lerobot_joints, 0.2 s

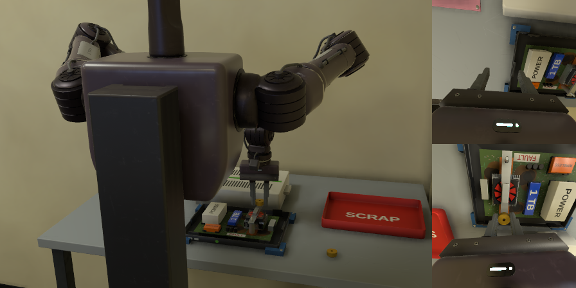R joints 105 24 -128 106 -56 4 -18, 433 -110 913, 0 0 -100, -12 99 0, 25. L joints 111 26 -129 116 -56 5 -6, 400 113 938, 0 0 -100, -1 -100 0, 64. Torso joints 794. Base. Camera -855 -374 1503, 91 28 -30, 28 -96 -3
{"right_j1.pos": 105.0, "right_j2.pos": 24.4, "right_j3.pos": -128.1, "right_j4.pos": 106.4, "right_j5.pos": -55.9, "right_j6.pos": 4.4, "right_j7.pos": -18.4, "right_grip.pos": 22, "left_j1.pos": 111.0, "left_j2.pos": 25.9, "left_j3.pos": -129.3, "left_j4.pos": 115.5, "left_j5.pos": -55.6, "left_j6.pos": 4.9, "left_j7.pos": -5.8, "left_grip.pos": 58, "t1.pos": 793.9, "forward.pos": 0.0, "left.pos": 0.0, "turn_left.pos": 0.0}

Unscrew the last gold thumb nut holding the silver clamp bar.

{"right_j1.pos": 105.7, "right_j2.pos": 24.1, "right_j3.pos": -128.9, "right_j4.pos": 106.5, "right_j5.pos": -55.2, "right_j6.pos": 4.9, "right_j7.pos": -45.6, "right_grip.pos": 18, "left_j1.pos": 111.1, "left_j2.pos": 25.9, "left_j3.pos": -129.3, "left_j4.pos": 115.5, "left_j5.pos": -55.6, "left_j6.pos": 4.9, "left_j7.pos": -5.8, "left_grip.pos": 58, "t1.pos": 793.8, "forward.pos": 0.0, "left.pos": -0.1, "turn_left.pos": 0.0}
